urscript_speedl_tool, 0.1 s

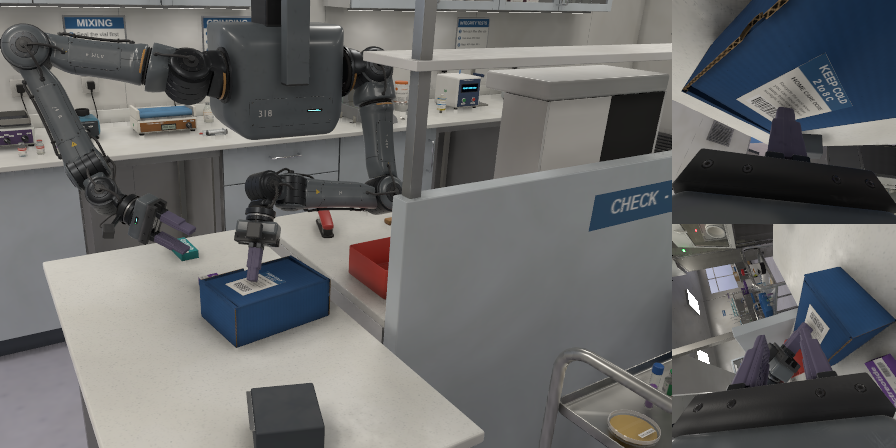R -311 517 1229, 89 34 -28, -33 94 11, 40. L -169 609 1246, -7 83 -55, 99 0 -13, 0. Base. Camera 725, 1 36 93, 100 -3 0

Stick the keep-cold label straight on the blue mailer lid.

speedl(in_tool([0.000, 0.000, 0.000, 0.00, 0.00, 0.00]), a=5) # right
rq_move(146) # right
speedl(in_tool([0.015, -0.010, 0.038, 0.00, 0.00, 0.00]), a=5) # left
rq_move(255) # left
set_base([0.000, 0.000, 0.00])
